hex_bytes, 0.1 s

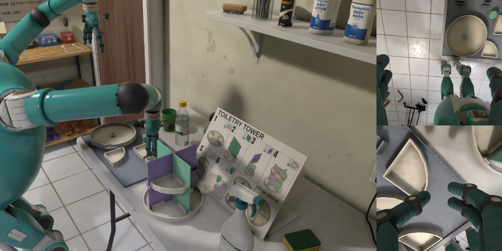R -119 729 1120, 1 100 -2, -11 -2 -99, 23, tips 0 -21 145, 12 19 147, -12 19 146. L -406 409 1475, -1 100 0, 61 1 -79, 126, tips 0 75 145, 12 -74 147, -12 -74 147. Base. Camera 1571, 1 48 88, 100 -2 0

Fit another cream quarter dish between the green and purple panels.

8237B4852800800800D20800800800800800800800800800800800800800800800000800800800800800800800800800800800800
